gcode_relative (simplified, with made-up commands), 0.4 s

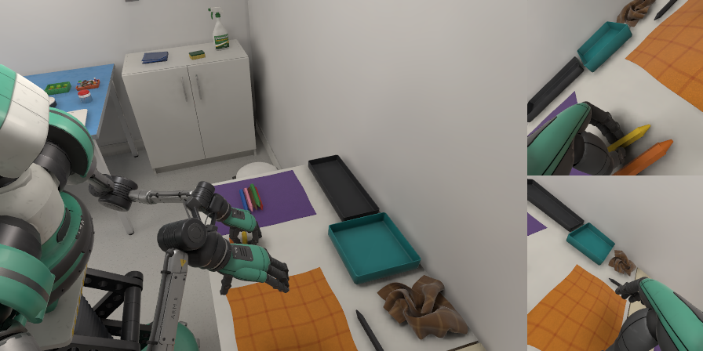R 444 -143 204, 0 0 -100, 100 0 0, 96, tips 15 -12 123, 21 106 124, 4 106 125, -13 107 122, -28 104 102. L 463 116 15, -5 0 -100, -99 10 5, 11, tips 15 -35 123, 23 -61 125, 6 -62 124, -10 -42 56, -22 -41 51. Base. Camera 403 -542 802, 15 77 -63, 97 -24 -5

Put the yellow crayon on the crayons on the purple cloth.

T2 G91 G1 X-0.4 Y1.9 Z15.3 A0.0 B0.0 C0.0 S0.0
T2 M100 (thumb) -0.1 -1.2 0.1
